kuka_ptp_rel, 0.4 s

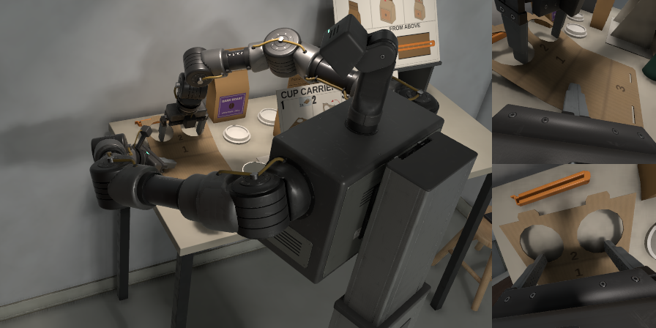R joints 91 0 -120 53 -62 3 -14, 692 -121 37, 26 -9 -96, -33 -94 0, 110. L joints 68 14 -91 53 -34 38 -139, 615 -21 16, -6 -88 -47, -100 8 -1, 0. Torso joints 689. Base. Camera -492 1005 1191, 50 -62 -60, -71 -70 12

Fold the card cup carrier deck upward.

R: PTP_REL {A1 -2.43, A2 -2.22, A3 -2.06, A4 -7.81, A5 1.78, A6 2.79, A7 -3.85}
R: GRIP(110.0)
L: PTP_REL {A1 0.03, A2 -0.26, A3 -0.15, A4 -0.50, A5 0.00, A6 0.26, A7 -0.03}
